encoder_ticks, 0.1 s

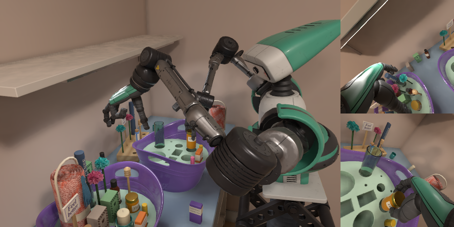R joints 136 19 -116 123 100 -95 153, 371 -77 188, 1 -1 -100, 50 -87 1, 35, tips 15 21 124, 24 71 125, 6 71 125, -10 43 56, -22 41 51. L joints 139 69 -100 110 90 -85 41, 480 276 379, 0 0 -100, -100 0 0, 96, tips 15 12 123, 24 -105 124, 6 -106 125, -10 -40 66, -22 -39 60. Torso joints 251. Base. Camera 136 889 684, 30 -88 -37, -95 -32 -2
3599,2259,726,3450,3182,963,3786,35,15,21,124,24,71,125,6,71,125,-10,43,56,-22,41,51,3634,2829,913,3297,3076,1080,2514,96,15,12,123,24,-105,124,6,-106,125,-10,-40,66,-22,-39,60,251,0,0,2048

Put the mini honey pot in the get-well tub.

3593,2254,723,3449,3177,966,3792,20,17,38,120,23,63,123,6,63,123,-10,43,56,-21,41,51,3634,2829,913,3297,3076,1080,2513,96,15,12,123,24,-106,124,5,-106,125,-10,-40,67,-21,-39,60,251,0,0,2048
